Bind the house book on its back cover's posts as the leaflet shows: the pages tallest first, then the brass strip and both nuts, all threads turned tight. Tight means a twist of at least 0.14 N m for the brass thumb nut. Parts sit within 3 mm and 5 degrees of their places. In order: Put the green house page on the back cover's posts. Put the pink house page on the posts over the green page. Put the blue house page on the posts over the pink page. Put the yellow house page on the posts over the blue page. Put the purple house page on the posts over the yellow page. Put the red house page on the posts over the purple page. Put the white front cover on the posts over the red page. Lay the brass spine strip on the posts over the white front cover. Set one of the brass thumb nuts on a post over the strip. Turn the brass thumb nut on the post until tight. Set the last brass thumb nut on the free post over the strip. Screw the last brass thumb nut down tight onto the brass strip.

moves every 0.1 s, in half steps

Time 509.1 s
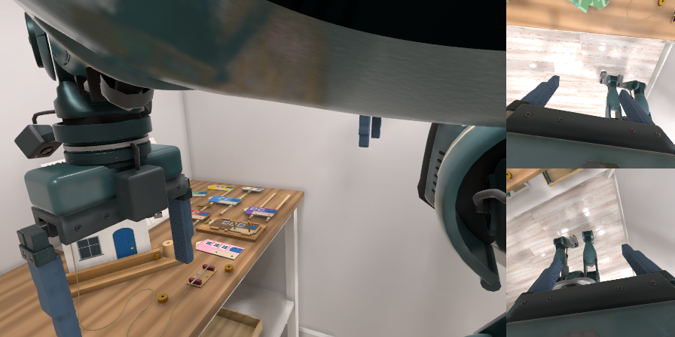C516 R569537424499600500555500583110e639472449 L470547308499600500555501583110e515496247

hold
R506500499
R515498498
R533494497
R549490496
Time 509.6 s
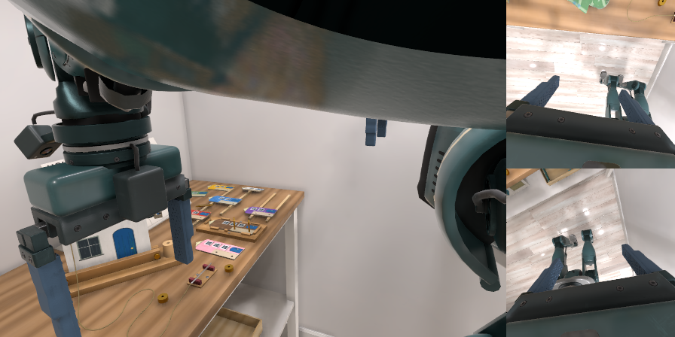C516 R574536423499600500555501583110e643474450 L470547308499600500555501583110e515496247

R548492494
R535494496
R520498498
hold
hold
hold
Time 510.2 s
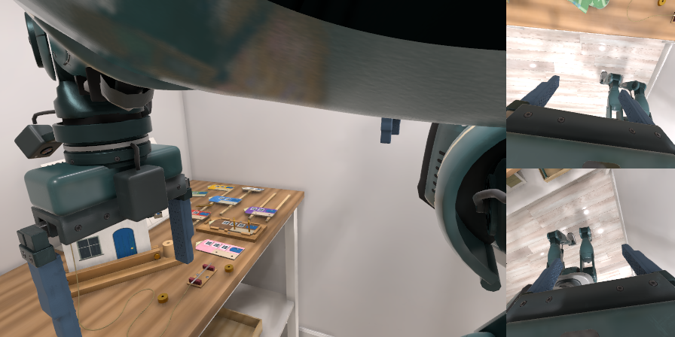C516 R581535423499600500555501583110e651478451 L470547308499600500555501583110e515496247

B502500497
B506499490
B513497479
R499500503 B520495468
B526494458
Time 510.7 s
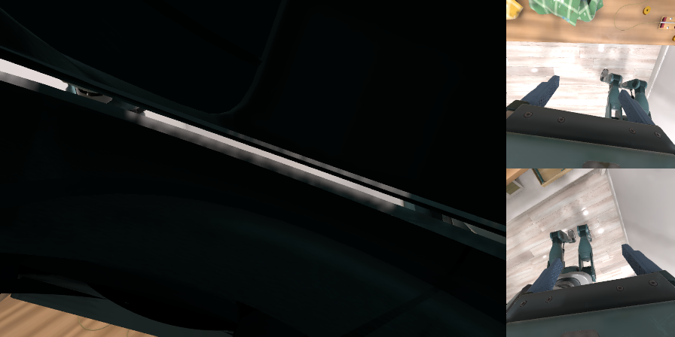C516 R582535429499600500561500579110e653478451 L463547323499600500561501579110e506496256

B532492449
B536491442
B540490435
B544489429
B547488424
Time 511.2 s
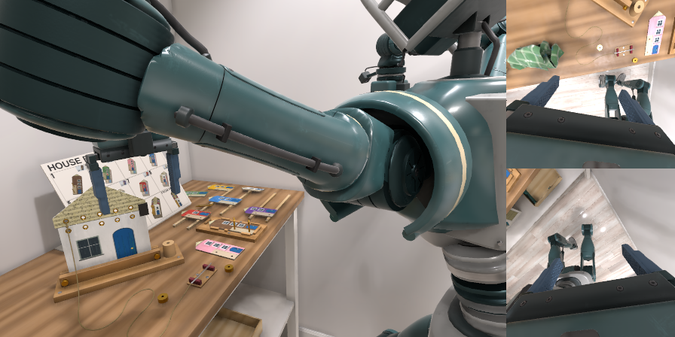C516 R589535448499600500578500562110e663478453 L449547373499600500578501562110e476496296

B549487421
B550486419
B549486420
B548487421
B546488424
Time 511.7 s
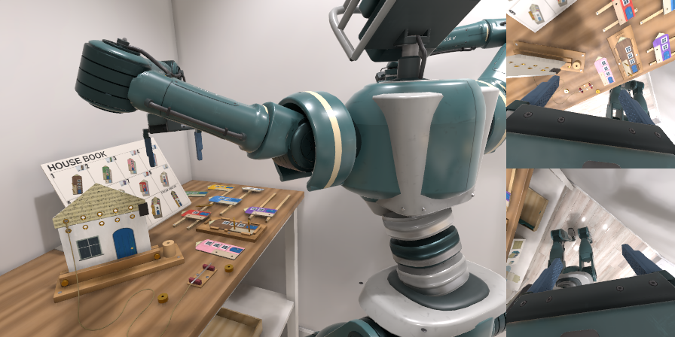C516 R605535469499600500593501536110e677478452 L448547439499600500593501536110e451496358

B543488429
B541489434
B536491442
B532492449
B526494457
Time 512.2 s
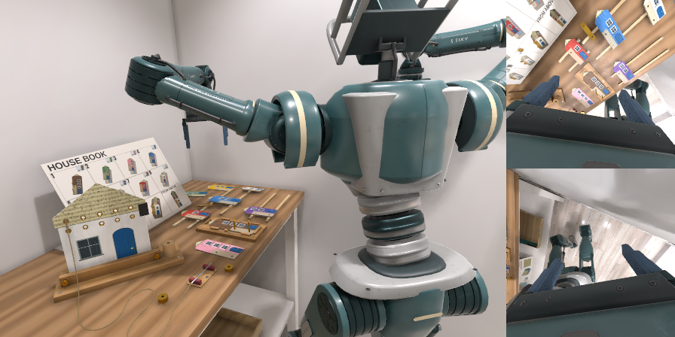C516 R621535482499600501599501515110e688478449 L461547487499600500599501515110e446496410

B520496467
B514497477
B508498488
hold
hold
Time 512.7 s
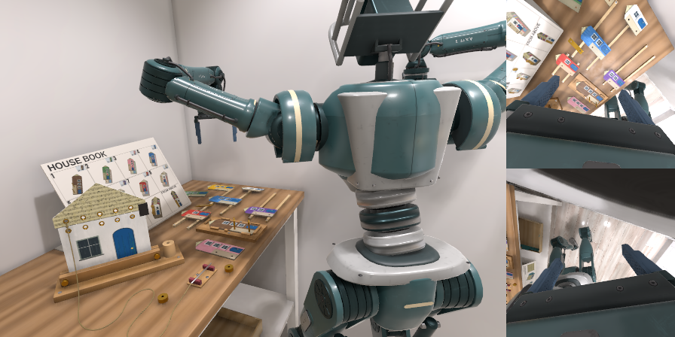C516 R625535484499600501600501509110e691478447 L466547499499600500600501509110e447496426

hold
hold
hold
hold
L495500499500498500500
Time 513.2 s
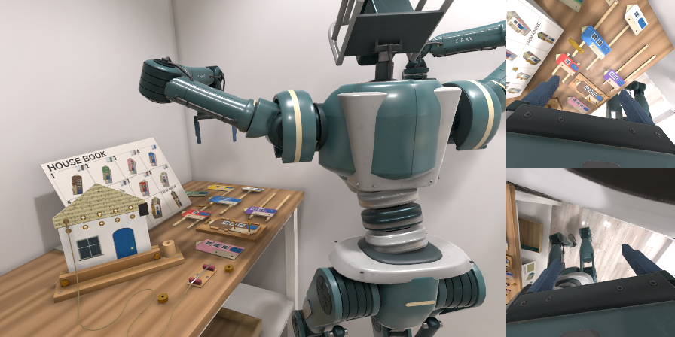C516 R625535484499600501600500509110e690478447 L466547499499600500600501509110e447496426

L487502498502492499500
L478504499503488501500
L471506499503484501500e496510486
L466508497504478500500e494514483
L457510495506474499500e492522479
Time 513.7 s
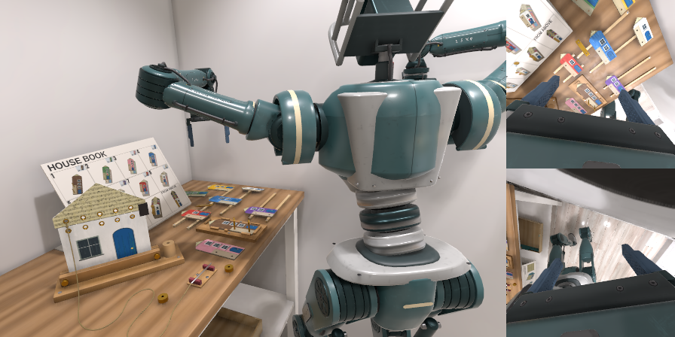C516 R625535484499600501600501509110e690478447 L459549498499600504597500524110e445499423

L452514494505470497500e490528480
L449520493505466497500e490534480
L448526494503464498500e490538483
L449532496503464498500e489542486
L452538498502464496500e489544490
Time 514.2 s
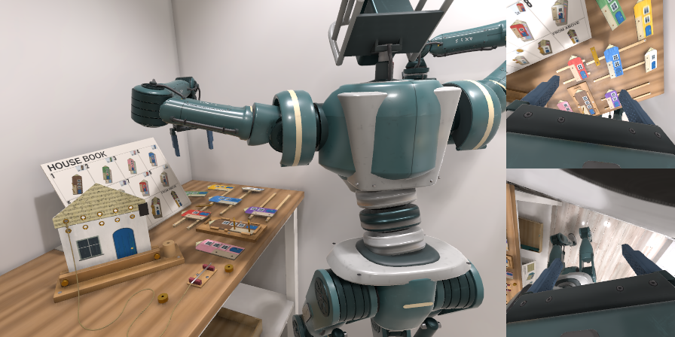C516 R625535484499600501600501509110e690478447 L444555496501600508584495554110e442509418

L456544501502464496500e491548496
L461550505501464495500e492552498
L467552511500464496500e492552510
L475552517499466498500e492548519
L481554523497468499500e497548525
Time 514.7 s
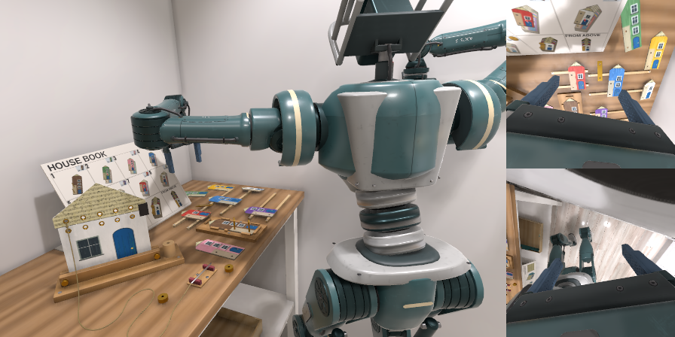C516 R625535484499600501600501509110e690478447 L435569499502600509561492579110e440522419

L487550529498470501500e498546532
Re499498498 L491546536497472502500e500540539
L497540542496476505500e500532547
L499534552496476509500e502524555
L502526555498478513500e505516555
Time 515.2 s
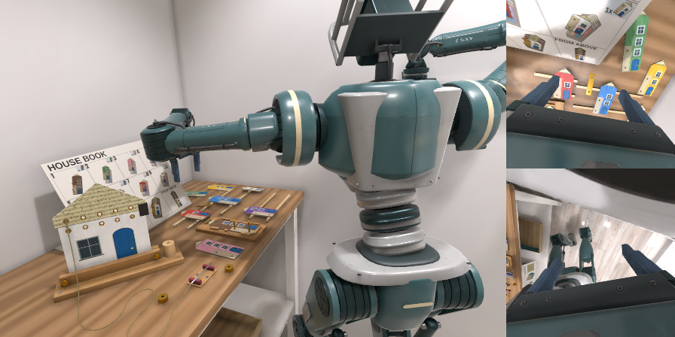C516 R625535484499600501600500509110e690478447 L433581509496600506541496591110e440532431

L500514551499480514500e507506550
L499504549500484516500e508498551
L498496550501484518500e509494550
L496490547502486520500e510490548
L495482543503486521500e510482543
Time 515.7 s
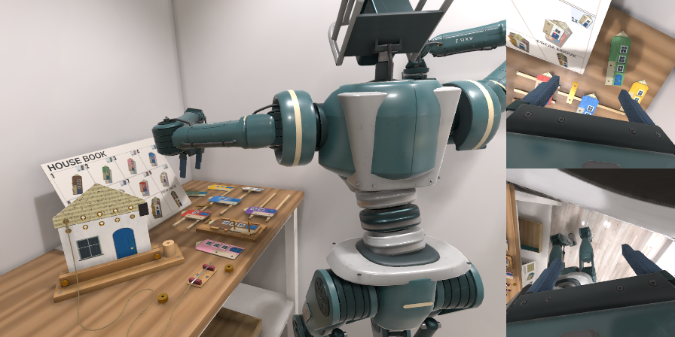C516 R625535484499600501600500509110e690478447 L433581522480598504526501596110e443532444

L493476539503488521500e510480536
L491474536505490520500e509478534
L491474531506490517500e509482530
Re502500499 L490472527505490516500e510482524
L492474521504492514500e509482518
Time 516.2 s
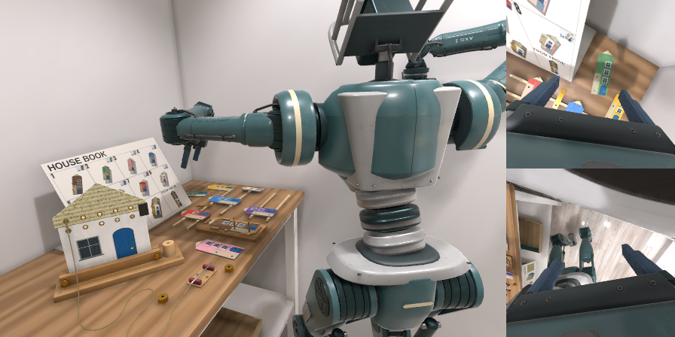C516 R625535484499600501600500509110e690478447 L430574531463593505516501599110e446527453

L493478516504494511500e507482515
L495486510503496510500
L495492508
hold
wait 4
L501500497
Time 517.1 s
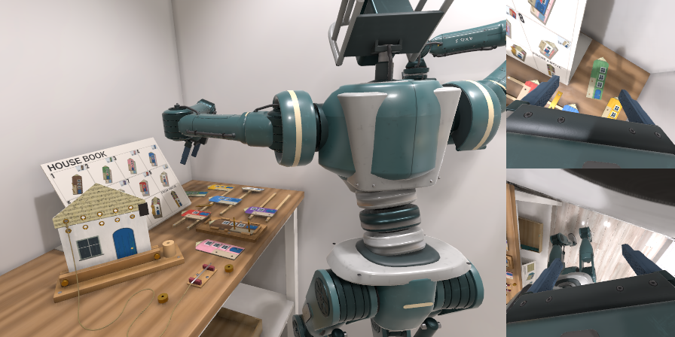C516 R625535484499600501600500509110e690478447 L429571533458591506514500599110e447524456

hold
hold
hold
L500512507500500500460
L499526514
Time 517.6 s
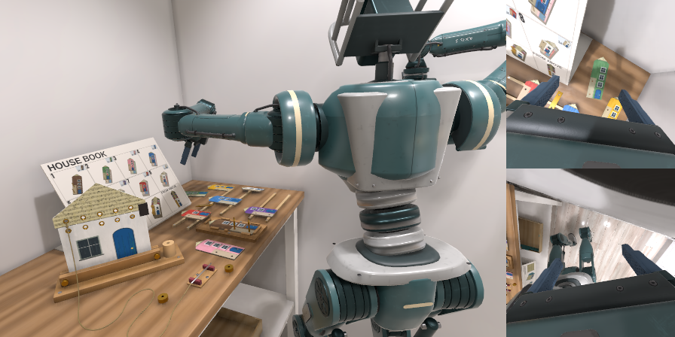C516 R625535484499600501600500509110e690478447 L429572533458591506514500599109e447524456

L498548527
L497568537
L497584546
L498590550
L498588548
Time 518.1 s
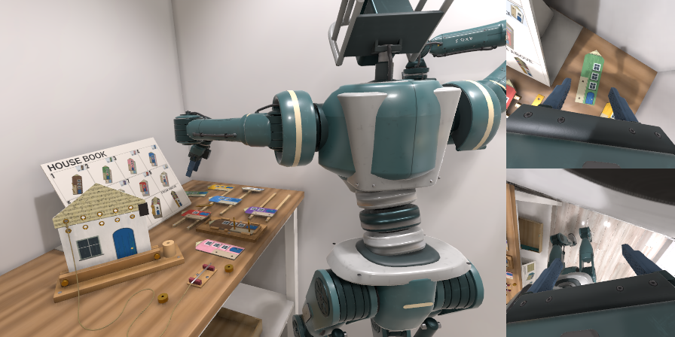C516 R625535484499600501600500509110e690478447 L428591543458591506514500599070e453531466

L498578543
L498556532
L500534519
L501514509
L499504503
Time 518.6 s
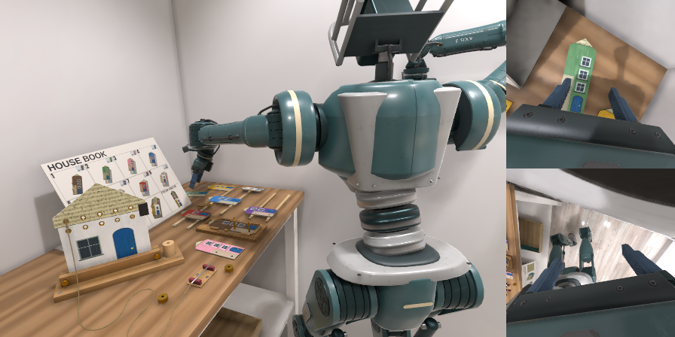C516 R625535484499600501600500509110e690478447 L428604550458590506514500599070e459537475

hold
L500500500
hold
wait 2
L499498494
L498494485
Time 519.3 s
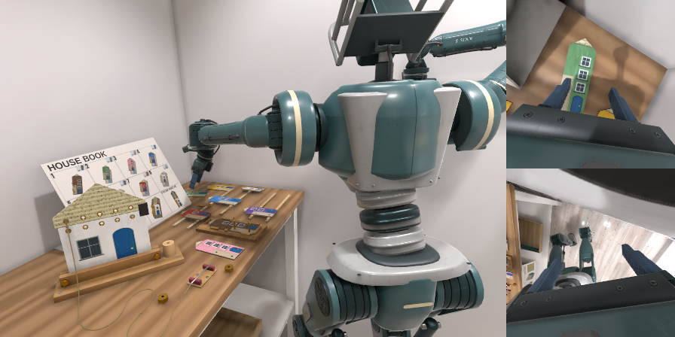C516 R625535484499600501600500509110e690478447 L428604549458590506514500599070e459537474

L496490474
L497488467499502498500
L496490470
L498494480
L499498491
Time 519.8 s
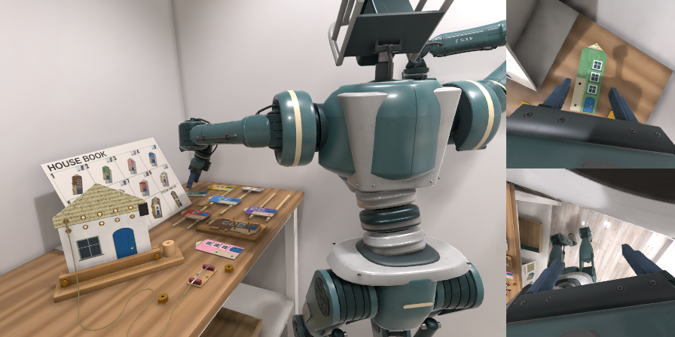C516 R625535484499600501600500509110e690478447 L427601543458591506515500599070e453535467

hold
hold
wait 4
L500508500
L500520500
L500536500
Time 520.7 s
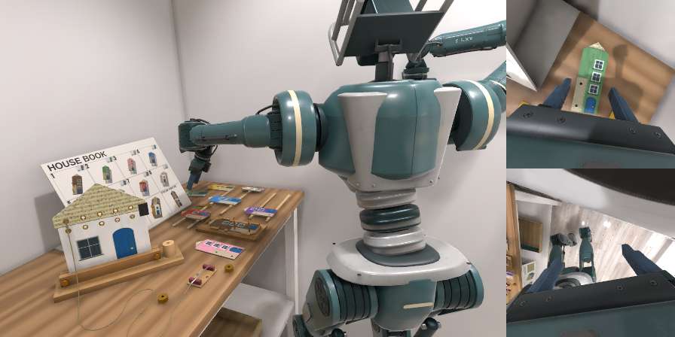C516 R625535484499600501600500509110e690478447 L427603542459591506515500599070e453536467

L500544500
L500538500
L500526500
L500512500
hold
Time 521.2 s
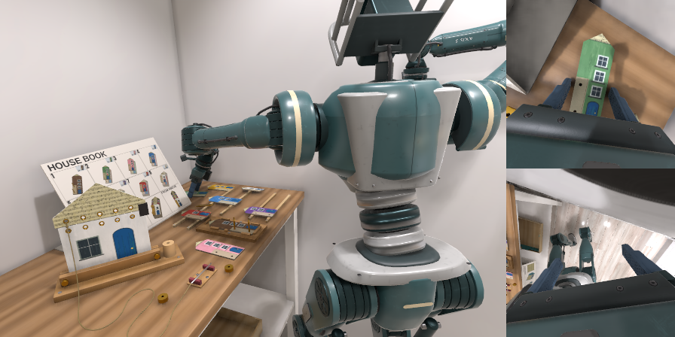C516 R625535484499600501600500509110e690478447 L427611542458591506515500599070e455539468

hold
L500500500500500500480
hold
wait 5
L500502500500500500490
hold
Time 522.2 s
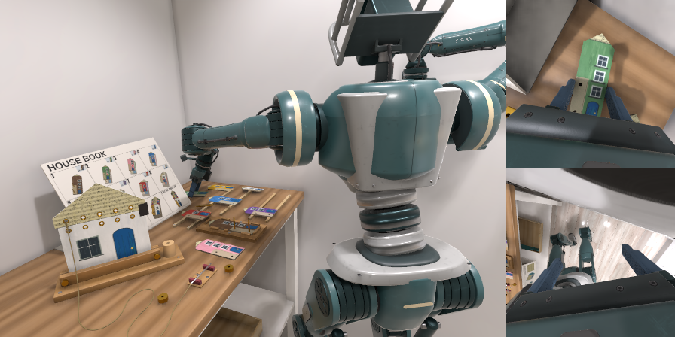C516 R625535484499600501600500509110e690478447 L427611542458591506515500599057e455539468

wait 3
L500488500
L500472500
L503446498
L510432494500502500500
L530442484500508500500
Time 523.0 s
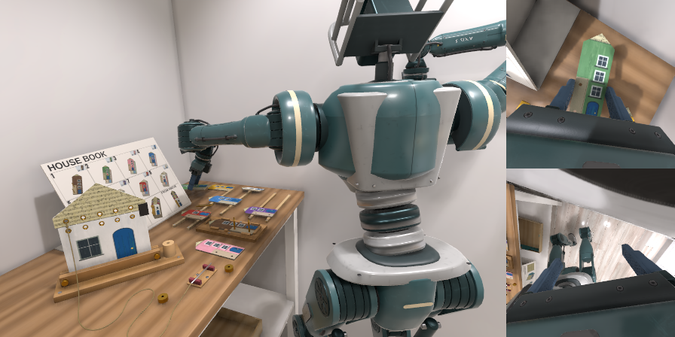C516 R625535484499600501600500509110e690478447 L428601542459591507516500599057e452535466

L553466473500512500500
L576484464500516500500
L591496457499520498500
L598500453499522498500e485488472
L601502451499522498500e490490480
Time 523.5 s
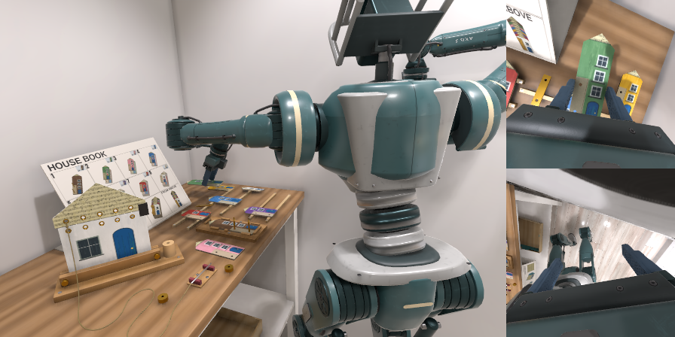C516 R625535484499600501600500509110e690478447 L449596532461591513532500595057e447532456

L600502454499522498500
L599502455500522500500
L600502454500522500500
L600502454498522501500
L600502454498522501500
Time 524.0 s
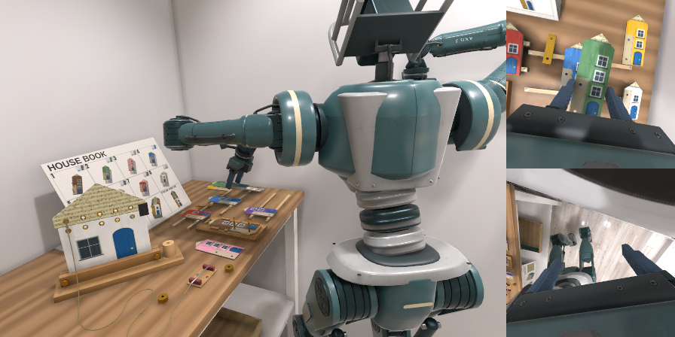C516 R625535484500600501600500509110e690478447 L476596520465591521551500586057e447532455

L599502455500522500500
L595502457501520502500
L582502462501518502500
L561502473500514500500
L536500483500508500500
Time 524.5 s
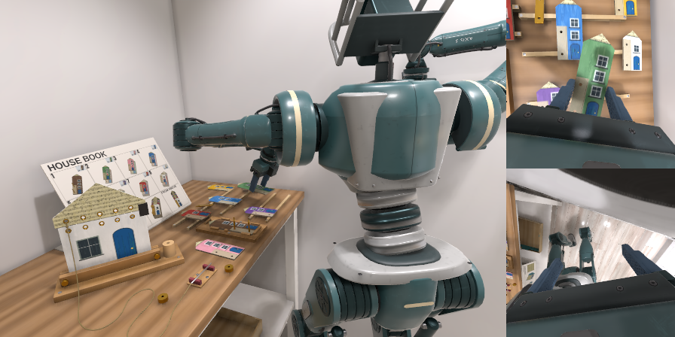C516 R625535484499600501600500509110e690478447 L499597510468591527565500576057e451534463

L516500492
hold
hold
B499500501
B492501511
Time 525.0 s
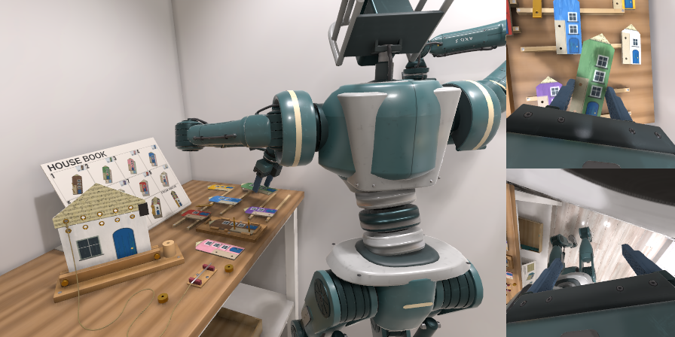C516 R625535484499600501600500509110e690478447 L501597509468591528566500575057e452535464

B481503527
B469504544
B461504556
B458504561
B461504556
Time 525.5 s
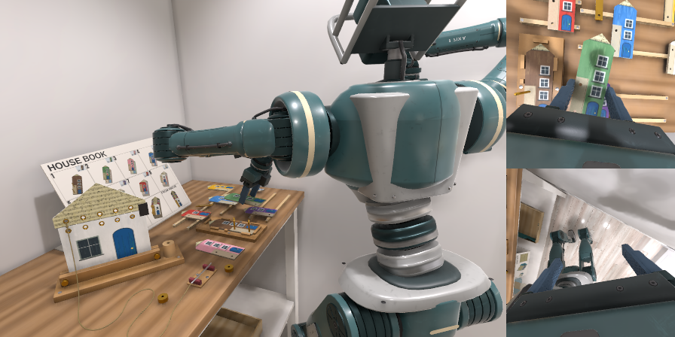C516 R613535475499600500597500525110e684478449 L487597478464591522552500585057e446535426

B469503544
B480502529
hold
hold
hold
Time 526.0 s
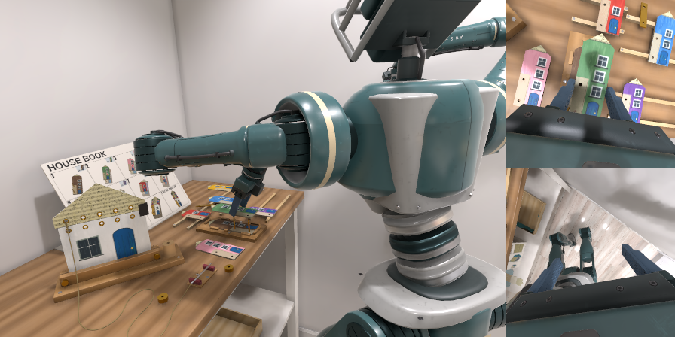C516 R608535468499600501594500534110e681478449 L482597461462591519544500590057e445535405

hold
hold
hold
hold
L506500510
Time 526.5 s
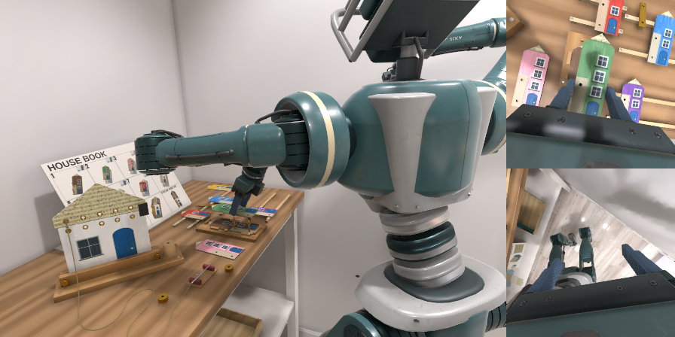C516 R608535469499600500594500534110e681478449 L482597461462591519544500590057e445535406

L512500523
L520500541
L526498552
L523498547
L517498532
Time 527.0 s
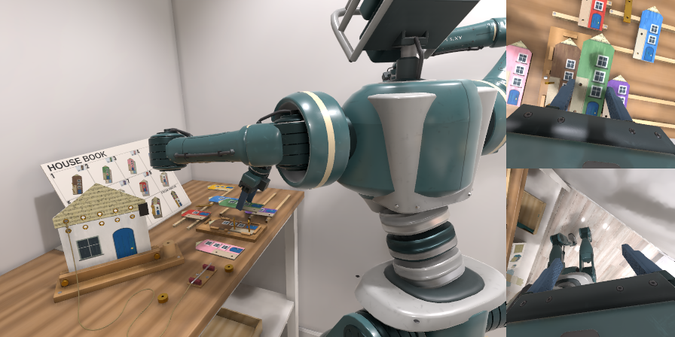C516 R608535469499600500594500534110e681478449 L487597471462591518544500590057e450536417

L509498515
hold
L500500500
hold
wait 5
L499500503
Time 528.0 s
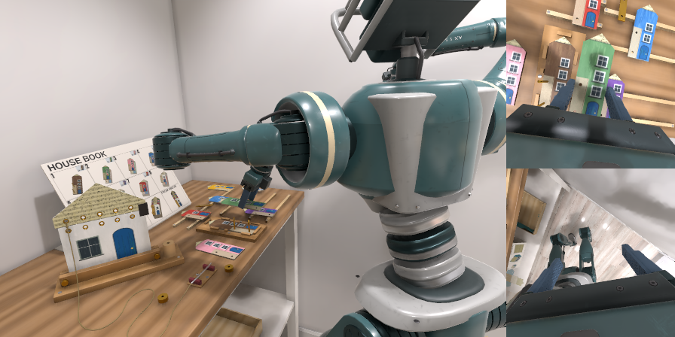C516 R608535469499600500594500534110e681478449 L488597473462591519544500590057e451536418

hold
L499500503
hold
hold
L497498490
L493498476
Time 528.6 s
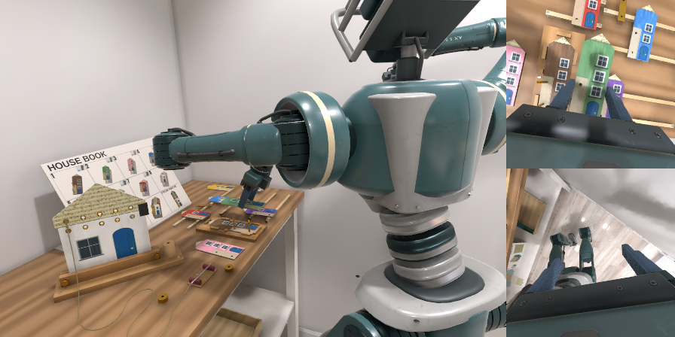C516 R608535469499600500594501534110e681478449 L488596473462591519544500590057e450536418

L485498460500498500500
L481496446
L480496440497498499500
L481496441
L485502455
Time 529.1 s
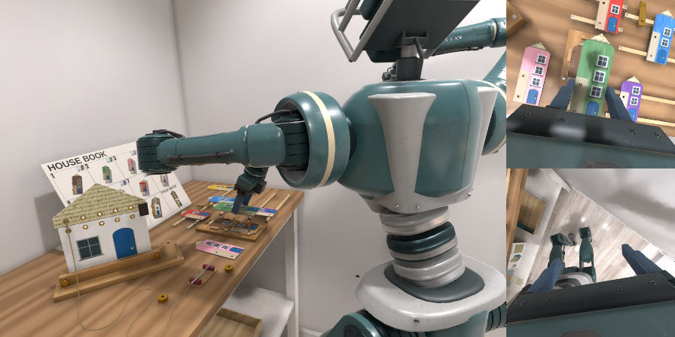C516 R608535469499600500594501534110e681478449 L483595459462591518543500590057e445535405

L490506471498498501500
L495510487
L498514497
L500514500
L501510502
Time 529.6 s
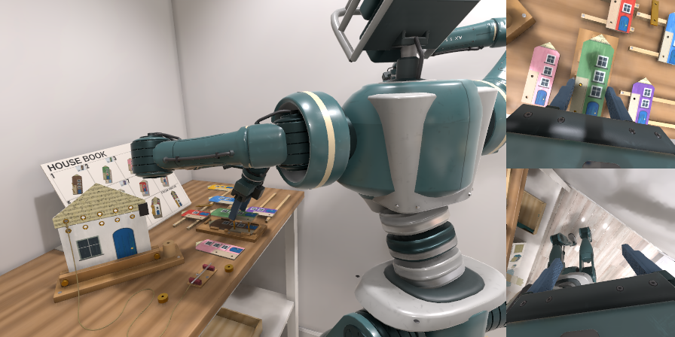C516 R608535469499600500594501534110e681478449 L482598455462591517542501591057e445536402

L501506502
hold
hold
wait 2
L500508500
L500518500
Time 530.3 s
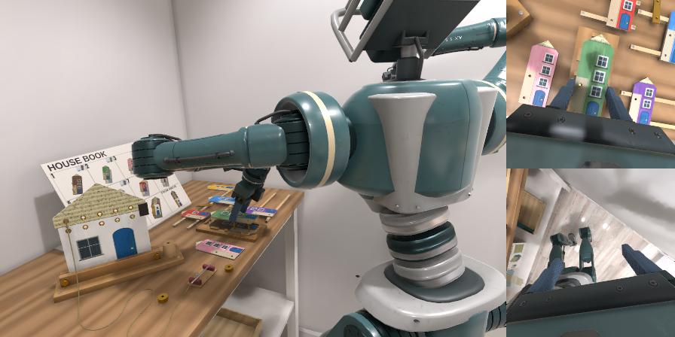C516 R608535469499600501594500534110e681478449 L482600456462591517542501591057e445536403

L500532500
L500538500
L500532500
L501520502502500499511
L500510500
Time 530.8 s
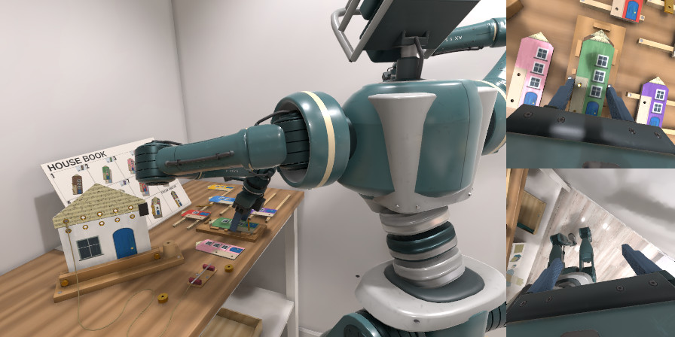C516 R608535469499600501594500534110e681478449 L482607456462591517542501591065e445540403

L500504500
hold
hold
hold
L500488500
L500474500
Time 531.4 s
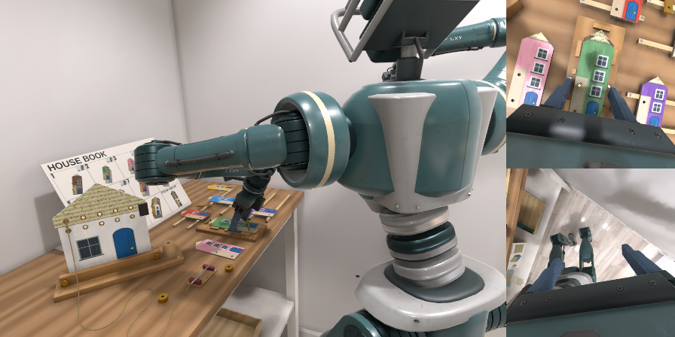C516 R608535469499600500594500534110e681478449 L482607456462591517542501591068e445540403

L499456498
L498442497497500499503
L495450487497502495500
L491470473495502491500
L485490455490502483500
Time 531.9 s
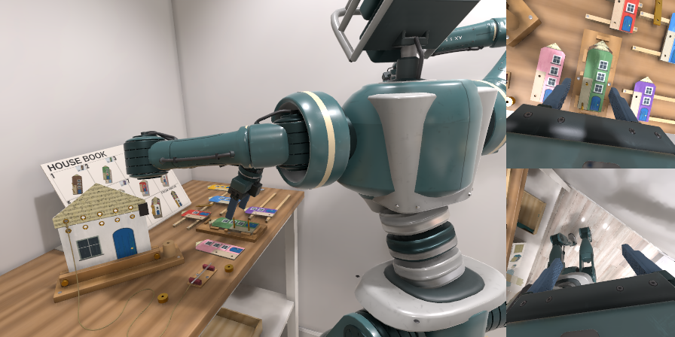C516 R608535469499600500594500534110e681478449 L481595452467593515543501590071e443534397

L479506442487502475500
L476518433487502471500
L475524427484502470500
L477526430485504472500
L480528440487502475500
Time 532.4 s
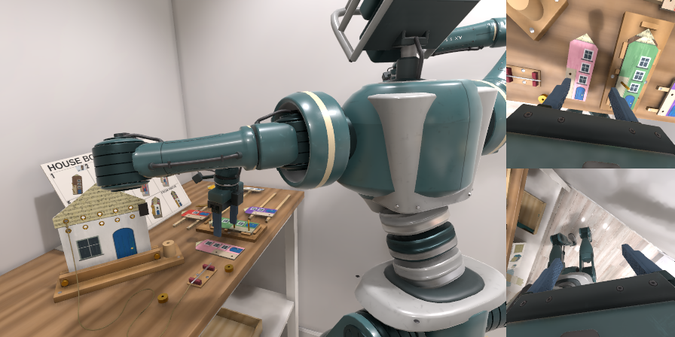C516 R608535469499600500594501534110e681478449 L474600433493600504546500589071e443531370

L486524457491502482500
L492518475494502490500
L496510489497500495500
hold
hold
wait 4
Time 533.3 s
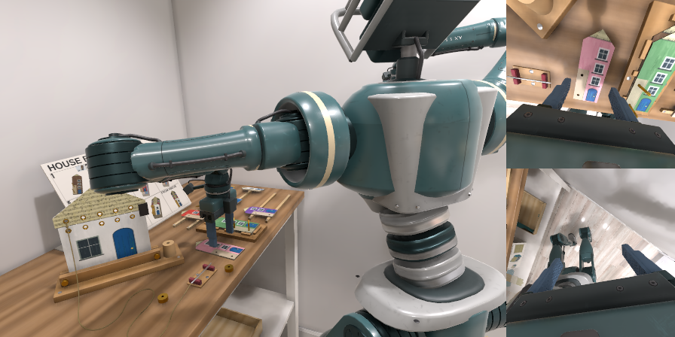C516 R608535469499600500594500534110e681478449 L473603429500600500546500589071e445529362

L499508498
L499518498
L499530498
L500538500
L500532500
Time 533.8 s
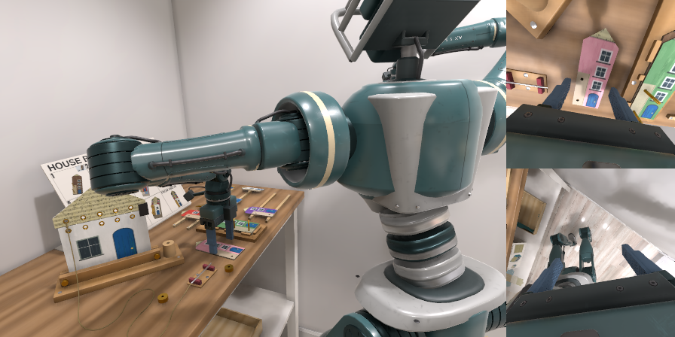C516 R608535469499600501594500534110e681478449 L473609428500600500546500589071e444530364

L500522500
hold
hold
L500500500
L500500500500500500479
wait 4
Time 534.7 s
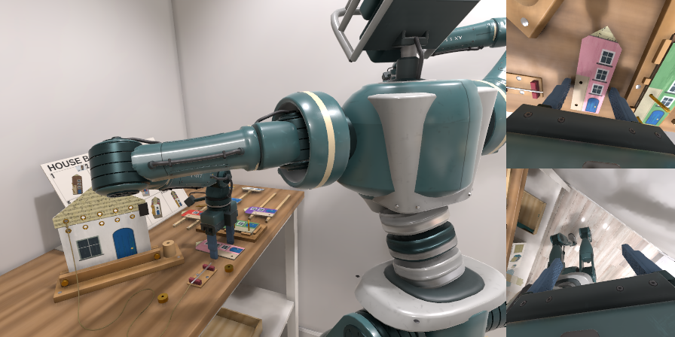C516 R608535469499600500594500534110e681478449 L473612428500600500546500589071e444531365

hold
hold
hold
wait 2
L500492500500500500490
L500480500
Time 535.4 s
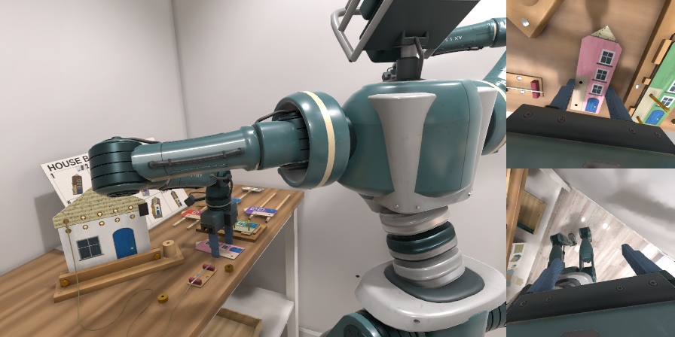C516 R608535469499600500594500534110e681478449 L473611428500600500546500589057e444531364

L500462500
L501446502
L503442510
L505448520498498501500
L513466537498496501500
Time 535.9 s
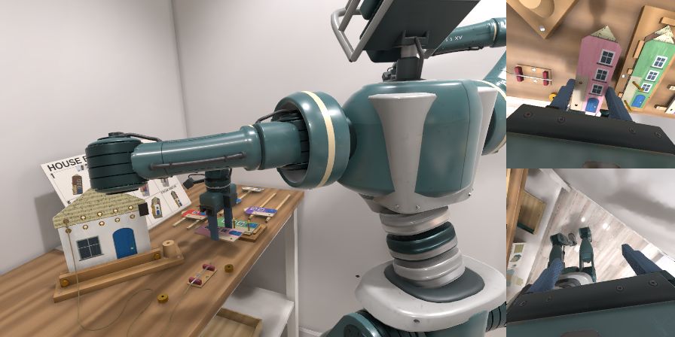C516 R608535469499600501594500534110e681478449 L473598430500600500545500589057e444529364

L514484547500496500500
L512496539500496500500
L508500525e492498530
L503500512
L500500504
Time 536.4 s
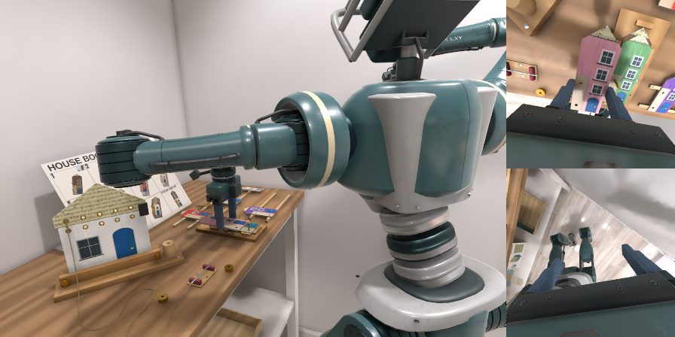C516 R608535469499600501594500534110e681478449 L476596439500600500543500590057e442530374

hold
hold
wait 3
L505500509
L510498520500498500500
L517498536
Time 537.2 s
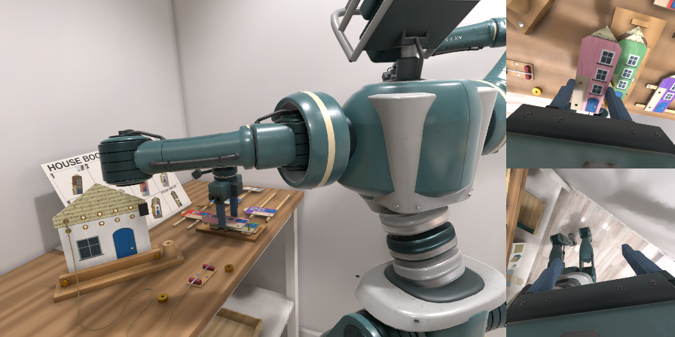C516 R608535469499600501594500534110e681478449 L477596442500600500542500591057e442530377

L523496549
L526496555499500503500
L525496553
L518500541
L511506526
